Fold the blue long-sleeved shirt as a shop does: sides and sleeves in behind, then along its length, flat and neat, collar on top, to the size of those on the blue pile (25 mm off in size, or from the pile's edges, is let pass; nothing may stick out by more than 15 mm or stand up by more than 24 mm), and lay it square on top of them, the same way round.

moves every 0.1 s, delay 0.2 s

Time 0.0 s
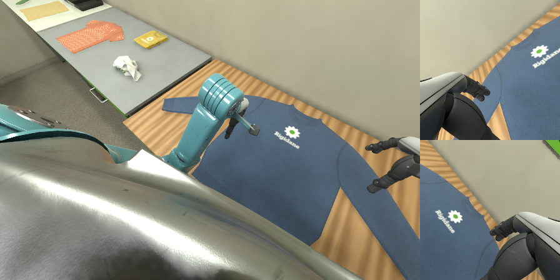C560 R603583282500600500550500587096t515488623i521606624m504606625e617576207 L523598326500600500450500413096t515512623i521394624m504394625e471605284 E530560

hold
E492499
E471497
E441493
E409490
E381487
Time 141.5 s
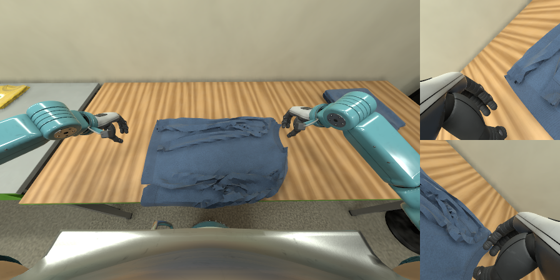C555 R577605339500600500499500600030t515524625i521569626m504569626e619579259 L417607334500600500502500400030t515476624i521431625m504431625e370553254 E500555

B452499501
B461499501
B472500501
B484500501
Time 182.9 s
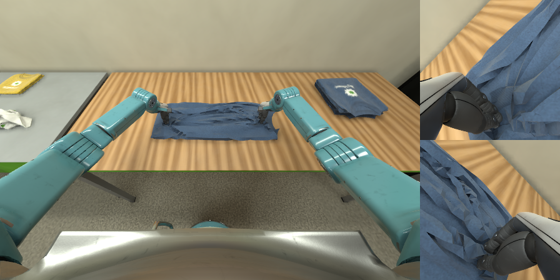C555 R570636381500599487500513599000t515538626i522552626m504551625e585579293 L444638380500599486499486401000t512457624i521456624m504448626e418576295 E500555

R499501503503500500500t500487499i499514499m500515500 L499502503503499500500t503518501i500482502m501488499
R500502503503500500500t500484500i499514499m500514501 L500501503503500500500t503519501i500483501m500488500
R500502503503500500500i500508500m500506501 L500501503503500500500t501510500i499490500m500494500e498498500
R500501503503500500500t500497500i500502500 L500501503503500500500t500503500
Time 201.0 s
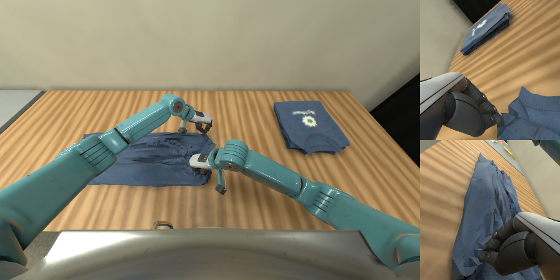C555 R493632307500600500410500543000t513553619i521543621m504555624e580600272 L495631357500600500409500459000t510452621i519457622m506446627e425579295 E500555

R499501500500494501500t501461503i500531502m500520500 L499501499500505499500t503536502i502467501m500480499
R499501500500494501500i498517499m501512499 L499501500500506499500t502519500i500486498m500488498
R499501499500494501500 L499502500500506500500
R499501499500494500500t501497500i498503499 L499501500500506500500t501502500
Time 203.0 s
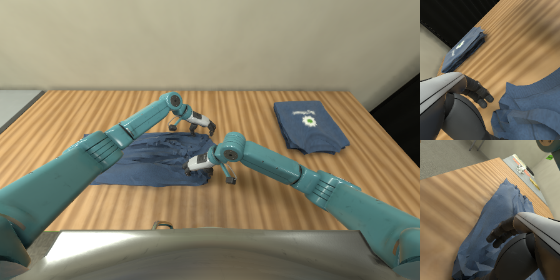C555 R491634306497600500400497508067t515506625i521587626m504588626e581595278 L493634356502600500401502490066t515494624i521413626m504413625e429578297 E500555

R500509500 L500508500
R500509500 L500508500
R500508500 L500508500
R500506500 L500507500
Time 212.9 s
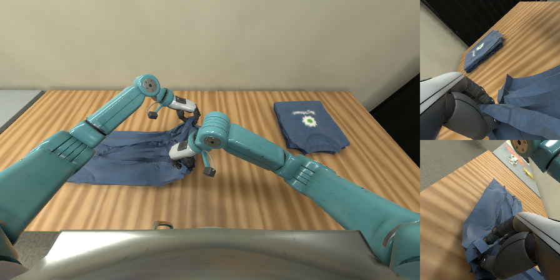C555 R480613306505600499402505520000t517542623i526557625m504557624e567590288 L480613356508600502403508478000t516457621i521441624m504441624e414574295 E500555

R486482500500503498500 L486483500500497498500
R485482501500503498500 L485483500501497498500e484492496
R484484500500503499500 L484485500501497498500
R486487500499502499500 L486488501500497498500
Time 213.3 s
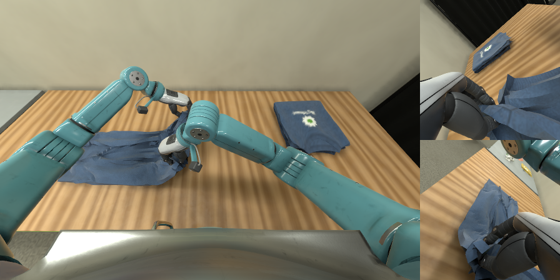C555 R474605306508600498403508524000t516542623i526557625m504557624e559587291 L475605356511599503404512473000t516457621i521441624m504441624e408572293 E500555

R490491500e491489507 L490491500
R495495500500501500500e497492506 L495495500
hold
R500500499
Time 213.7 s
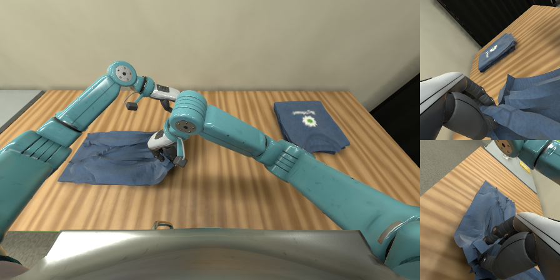C555 R469600307509600497404509526000t516542623i526557625m504557624e552582294 L470600357513599504406514470000t516457621i521441624m504441624e403570291 E500555

hold
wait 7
B500502500
B500508500
B500517500
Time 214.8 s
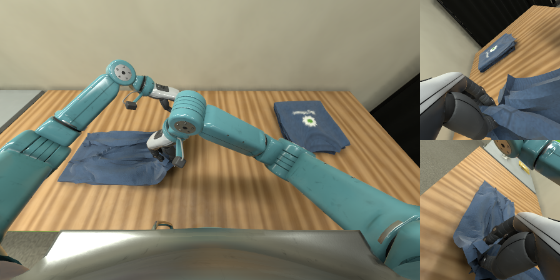C555 R469600306509600497404509527000t516542623i526557625m504557624e552582295 L470600357513599504406514470000t516457621i521441624m504441624e403570291 E500555

B500528500
B500538500
B501546501
B501553501
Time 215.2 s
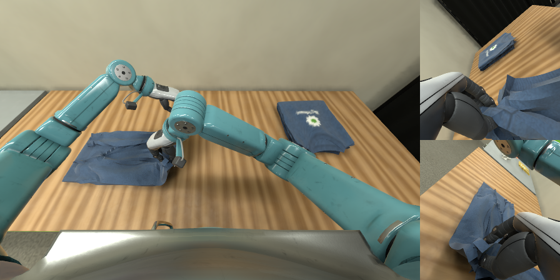C555 R469600306508600497404509527000t516542623i526556625m504557624e549582295 L469600357513599504405513470000t516457621i521441624m504441624e400570291 E500555

B500559500
B500563500
B501565500
B501566501
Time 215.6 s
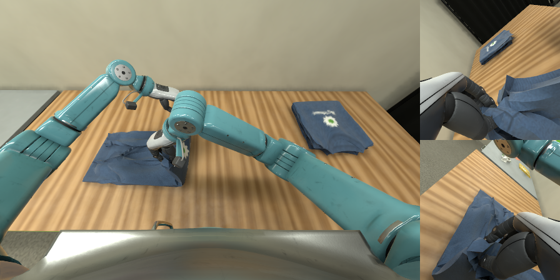C555 R469600306508600497404509527000t516542623i526556625m504557624e552582295 L470600357513599504405514470000t516457621i521441624m504441624e403569291 E500555

B500566501
B500563500
B501559500
B501553500
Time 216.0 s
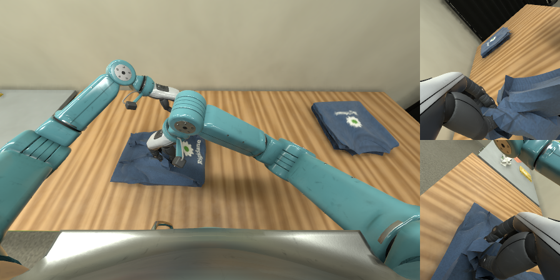C555 R469600306509600497404509527000t516542623i526556625m504557624e552582295 L470600356513599504406514470000t516457621i521441624m504441624e403569291 E500555

B500546500
B500539501
B500530501
B500519500
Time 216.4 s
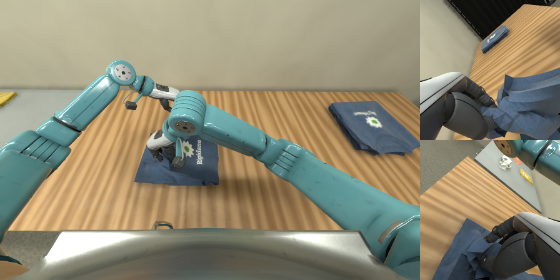C555 R469600306509600497404509527000t516542623i526556625m504557624e553582295 L470600356513599504406514470000t516457621i521441624m504441624e403570291 E500555

B500509500
hold
hold
hold
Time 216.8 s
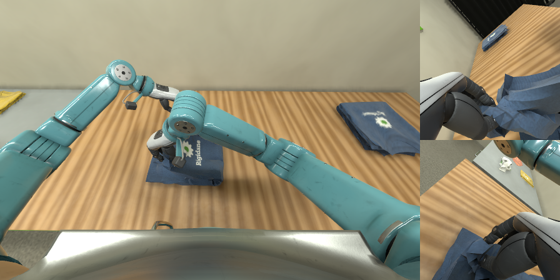C555 R469600306509600497404509527000t516542623i526556625m504557624e553582295 L470600357513599504406514470000t516457621i521441624m504441624e403570291 E500555

hold
hold
hold
L500500500
R499501500 L499501500
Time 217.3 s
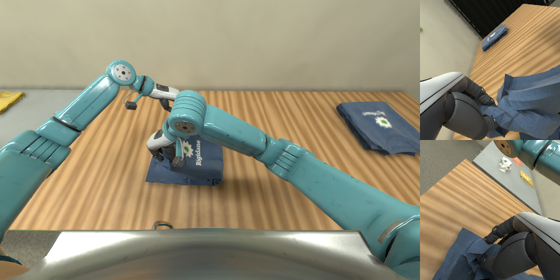C555 R469600306509600497404509527000t516542623i526556625m504557624e552582295 L470600357513599504405514470000t516457621i521441624m504441624e403570291 E500555

R496504500e500497502 L496504500
R493509500500499499500e499494504 L493509500500501499500
R490514500500498499500e498492505 L490514501501502498500
R488517500500498499500e497492506 L487518501501502498500
R487518500e496491506 L487518501501501498500
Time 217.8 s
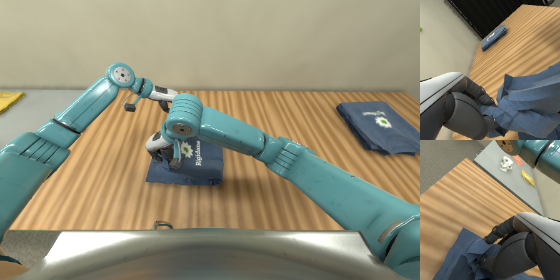C555 R467603307510600497404510526000t516542623i526556625m504557624e552580296 L468603357514599504405515471000t516457621i521441624m504441624e402570291 E500555

R488518501500499499500e496491505 L488519501501501498500
R488518500500498499500e495491505 L489519501501502497500
R489519500e494492504 L489520501501502498500
R490519500499498500500e494492504 L489520501501502498500
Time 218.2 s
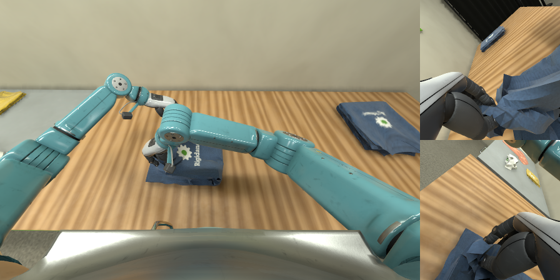C555 R462611307511599498404512524000t516542623i526556625m504557624e550577298 L463610357518598505405518474000t516457621i521441624m504441624e401573288 E500555

R491519500499498500500e494492503 L490520501500502498500
R491520500e493493503 L491520500500502499500
R491520500500499499500e492496500 L492520501501502499500
R492520500500499499500e491501497 L492520501
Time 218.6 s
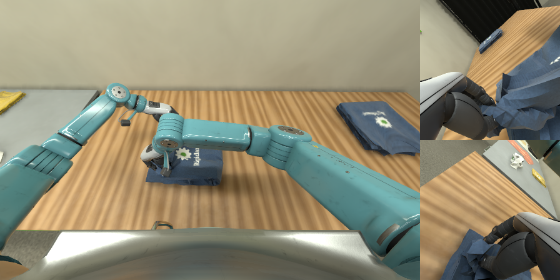C555 R458619307512599497403513521000t516542623i526556625m504557624e548573300 L458619357521598505405522477000t516457621i521441624m504441624e402576286 E500555

R492521500500498500500 L492520501500501499500
R493521499 L493521501500502499500
R494519500500499500500 L495519501
R496514500 L496515501500501500500
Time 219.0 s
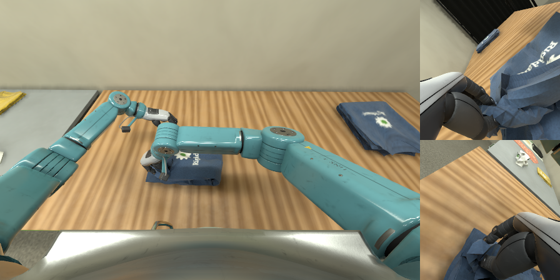C555 R454628307513599497403513519000t516542623i526556625m504556624e544573299 L455628358523597505405523479000t516457621i521441624m504441624e404579285 E500555

R498509500 L497509500500501500500
hold
L500501500
hold
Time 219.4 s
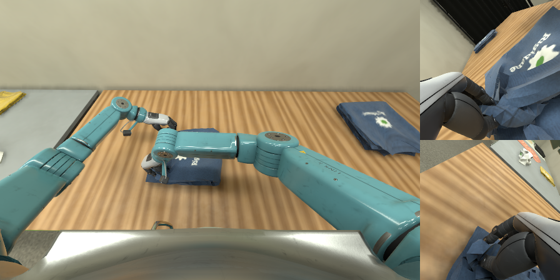C555 R453633307513599497403514519000t516542623i526556625m504556624e541575297 L453633358523597504405524481000t516457621i521441624m504441624e406580286 E500555

hold
hold
hold
L500500501
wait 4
R500503499500499501500 L500502501500500501500
R500505499500498503500 L501504501500501503500
R500506499501498504500 L501505501500502505500
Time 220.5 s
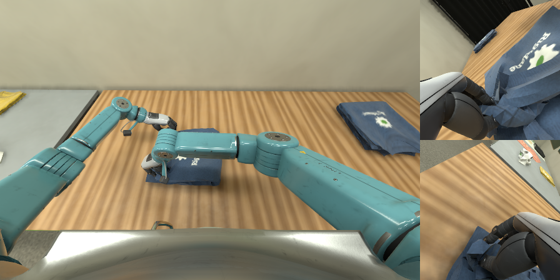C555 R453633307513599497403514519000t516542623i526556625m504557624e541575297 L454633358523597504405524481000t516457621i521441624m504441624e407580286 E500555

R500505499501498504500 L501505501499502505500
R500506499500498503500 L500505501499501504500
R500506499500499503500 L500505501500501504500t503478489
R500504499t502517492i495488494m501496498 L499503501t502487494i499512495m500504497
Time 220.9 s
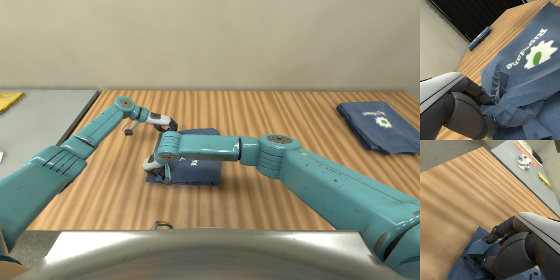C555 R453635307509600499402509516000t516542623i526556625m504557624e543577296 L454635358518598503403518483000t516457621i521441624m504441624e408579288 E500555

R498501499500500501500t500499499i496499498m501504500 L498501501500500501500t500504501i499500500m500496500
R497501500t499486501i496509500m500510501 Lt499516503i500492501m500491501
R497501500t500484502i497510501m500510501 L497501500t499518503i500490501m500491501
R498500500t500485502i498510501m500507501 L497501500t499517502i500490501
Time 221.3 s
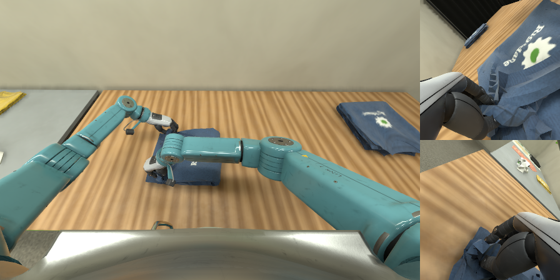C555 R452637307506600499401506515002t515541622i524558624m504558624e544579295 L453636358514599503402515484002t516458622i521441624m504440624e409579289 E500555

R498500500t500493501i499504501m500502501 L497501500t500507500i500496500m500498500
R497500501t500499500 L497500500t500501500i501500500
R497500500i501499500 Lt500498500i500501500
R497500500t500502500 L497500500i500501500
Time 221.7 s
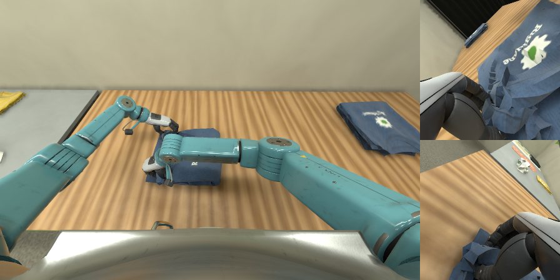C555 R451637306506600499401506515029t515524624i521568625m504568625e543579295 L452636358514599503402515484031t515477624i521430625m504431625e409579289 E500555

R498500500 L497500500
R497500500500500501500 L497500500
R496500500501500502500 L496500500
R494501500501500503500 L494501500500501501500
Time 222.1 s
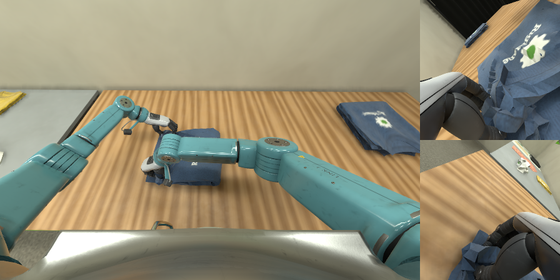C555 R450637306506600499401506515026t515526624i522567625m504568626e542579295 L451636358514599503402515484028t515475624i521431625m504431625e408579289 E500555

R493501500501500504500 L492500500
R492501500501500505500 L490500500499501502500
R491500500501500506500 L489500500
R490500500501500506500 L490500500
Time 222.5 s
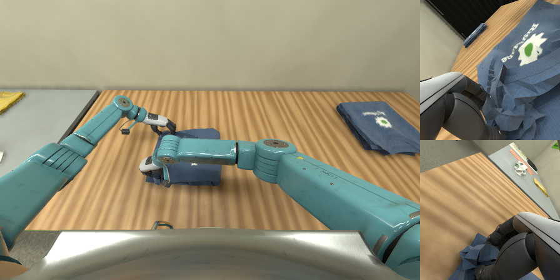C555 R448637307502600500401502515026t515526624i522567625m504568626e541579294 L449637358513599503402514485028t515475624i521431625m504431625e408578289 E500555

R490500500501500505500 L490500501500500501500
R491501500501500505500 L490500501500501502500
R491501500500500505500 L490500500
R491501500500500505500 L490501500500500502500
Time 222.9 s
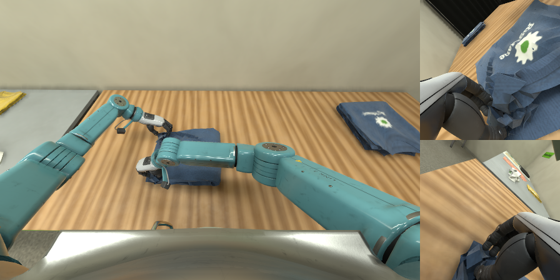C555 R443637307494600501401494515026t515526624i522567625m504568626e541581292 L444637359512599502402512485028t515475624i521431625m504431625e407577289 E500555

R490501499501500506500t501500500 L489501500
R491501499501500506500 L489500500500501501500
R491501500501500505500 L490500501500501501500
R491501501501500505500 L490500501500501502500
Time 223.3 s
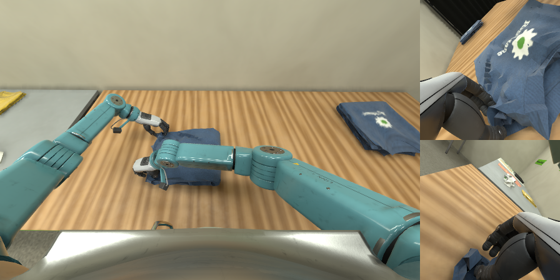C555 R439637307486599502402486515026t515526624i522567625m504568626e540583291 L440637359509600502401509486028t515475624i521432625m504431625e406576289 E500555

R490501500501500505500 L490500500
R491501499501500505500 L489500500499500502500
R491501499501500505500t500501500 L490501500
R494501500501500504500 L493500501
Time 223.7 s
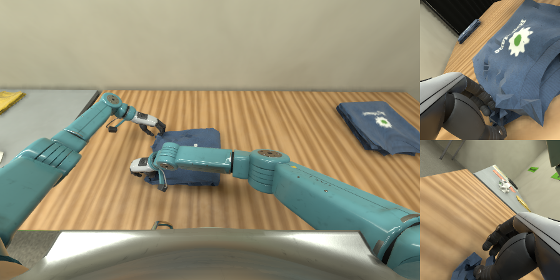C555 R435637307479598503403479515027t515526625i522567625m504568626e538584289 L435637359507600502401508487028t515475624i521432625m504431625e406575290 E500555

R496500501500500503500 L496500501
R498500500 L498500500500501501500
hold
hold
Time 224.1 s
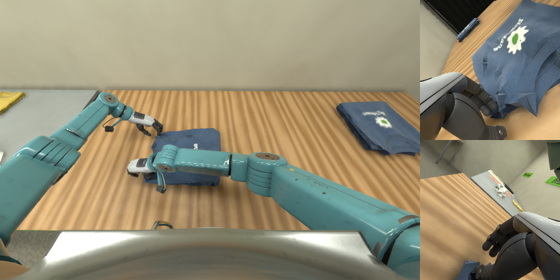C555 R432638307473596504405473515026t515526625i522567625m504568626e537585288 L432637359506600501401506487028t515475624i521432625m504431625e406574291 E500555

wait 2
Rt500501499
hold
R501501500
hold
Rt500499501
hold
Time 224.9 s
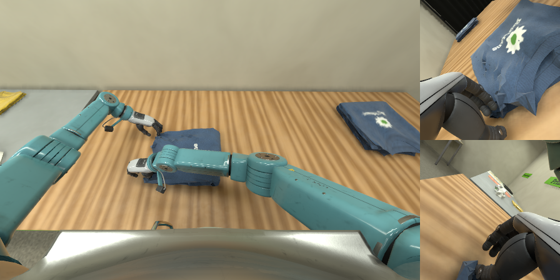C555 R432638306473596504405473515025t515527624i522567625m504568626e537585288 L432637359505600501401505488028t515475624i521432625m504431625e406574291 E500555

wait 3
R500497500t500499500i500501500m500501500 L499499500
R499494501500501500500t500498500 L499498500
R499491501501502500500t500499500 L498496501
R499488500501503500500 L498496501500499500500
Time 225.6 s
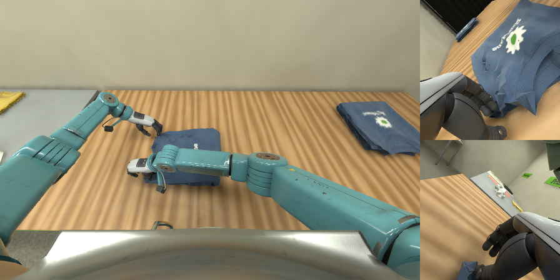C555 R432637306473596504405473515027t515526625i522568625m504568626e537585288 L431637359505600501401505488028t515475624i521432625m504431625e406574291 E500555

R500486500500504500500e504499502 L497495500
R500484500500505500500e504496505 L497494500
R500483500500506500500e503494506 L498492500
R500484500500506500500e502497504 L498491501
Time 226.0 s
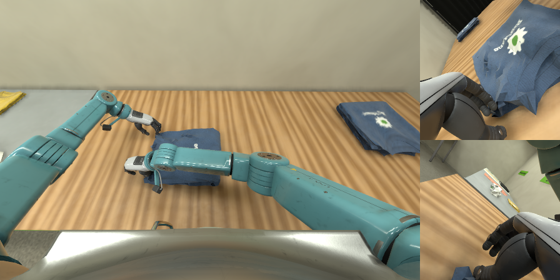C555 R432632307473596506406473520028t515525625i522568625m504568626e538585288 L430635359505600501401505487028t515475624i521432625m504431625e405573291 E500555

R502487500500510500500e502500501 L498491501500499500500
R505488501499514499500t500498500i500502500m500502500e502501500 L499491501t500503500i500497500m500497500
R508488503499516499500t500492500i500508500m500508500e503500501 L501491501500498500500t500508500i500492500m500492500
R512488505499516499500t500487500i500513500m500513500e505500503 L502490501500497499500t500513500i500487500m500487500
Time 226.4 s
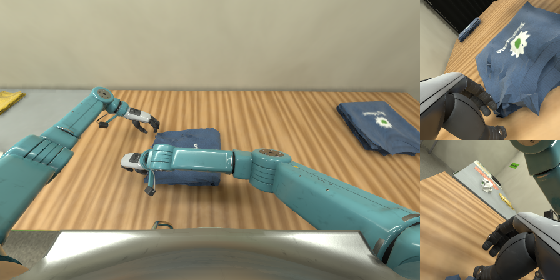C555 R432625307474596509409473531028t515525625i522568625m504569626e539584290 L430631359505600501401505486028t515475624i521431625m504431625e403572290 E500555

R516489506499516499500t500486500i500514500m500514500e507501502 L502489502500496499500t500514500i500487500m500487500
R519489507499516499500e508499503 L504488504500496500500
R521489508500516499500e509497505 L507487505500496500500i500496500
R523490508500516499500e509499505 L509487505500495499500
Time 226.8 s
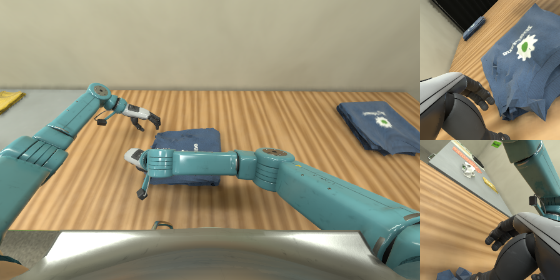C555 R438620309478597513419475552056t515512625i522583625m504583626e541584290 L430627360506600501402506481057t515489625i521417625m504417625e401572289 E500555

R524491509499516499500e509501502 L510487505500495499500
R524492510499516498500e508498504 L510487505500495500500
R524493509499516498500e507494507 L511488506500496500500
R524495510499516498500e507496505 L512489506500496499500
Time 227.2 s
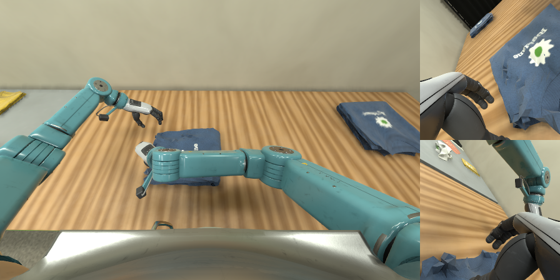C555 R448616313483597516433476570061t515509625i522585625m504585626e546584292 L434621362506600502403507475062t515492625i521415625m504415625e400571289 E500555

R523496510499516499500e505500501 L513490507500495499500
R522496509499517499500e503501500 L513491507500495500500
R520498509499517499500e501498502 L512494506500495500500e501497503
R518499510499516499500e500494505 L512495506501496499500
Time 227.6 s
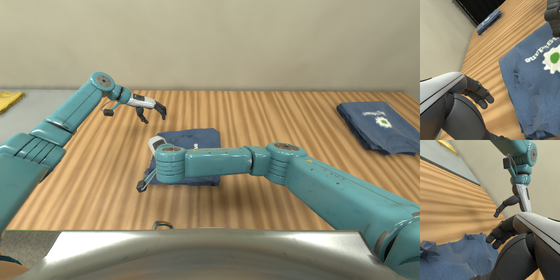C555 R459614317488598518451478585061t515509625i522585625m504585626e549583294 L439616365507600502405507468062t515492625i521415625m504415625e401570290 E500555

R518500509499516499500e499496503 L511497506501495499500
R518500509499517499500e498499500 L511498506500495500500
R517500509499517500500e497497501 L511499505500495500500
R516500509499517500500e497493504 L511499506500495500500
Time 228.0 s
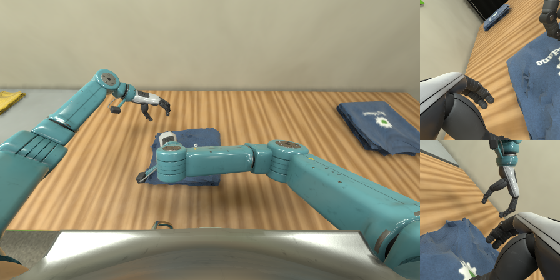C555 R467613321494598519473480594061t515509625i522585625m504585626e550581295 L444615368507600503408508461062t515492625i521415625m504415625e402569291 E500555

R517500510499517500500e497494504 L511499505500495500500
R517500510499517500500e497494504 L511499506500495500500
R517501510499518500500e497493504 L512499506500495500500
R516500510499517500500e496494503 L512499506500495500500
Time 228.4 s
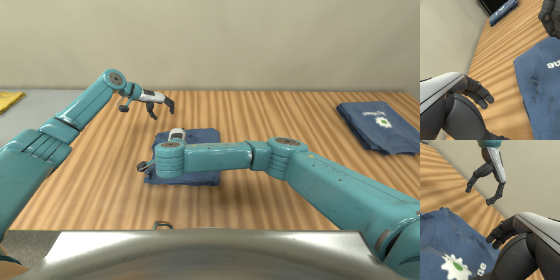C555 R474614325498598518498482598061t515509625i522585625m504585626e549580296 L449614370507600503411507455062t515492625i521415625m504415625e404569292 E500555

R516500511499517499500e496494503 L512499506500494500500
R516500511499517499500e497492505 L512500506500494500500
R516500511499517500500e497490506 L513499506500495500500
R516499511499517500500e498489506 L512499506500495500500
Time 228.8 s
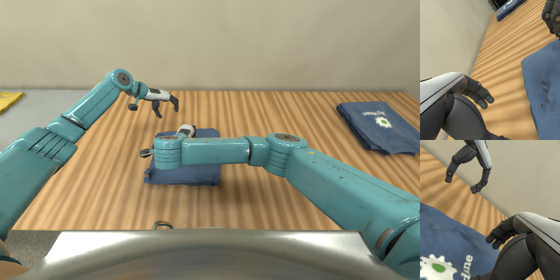C555 R481614330503599517523483596061t515509625i522585625m504585626e548577297 L454614373506600504415507448062t515492625i521415625m504415625e406569293 E500555

R516500511499517500500e497488507 L512499506501495500500
R516500512499517500500e498482509 L512500506501495500500
R515500512499516500500e498478511 L511500505500496500500
R514499511499516500500e497478510 L510499505500496500500
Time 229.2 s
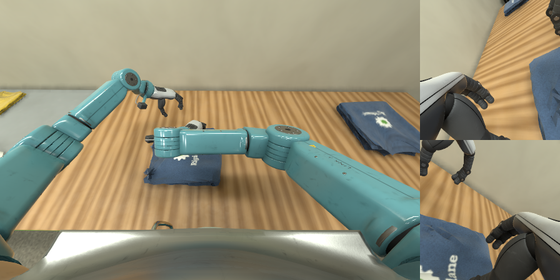C555 R488614334506599514546484588061t515509625i522585625m504585626e547573300 L459613375506600505419507442062t515492625i521415625m504415625e409569295 E500555

R512499509499514500500e497483507 L508500504500497500500
R510499508499511500500e498488504 L506500504500497500500
R507500506500508500500e499491503 L505501502
R505500504500506500500e499494502 L505500501500499500500
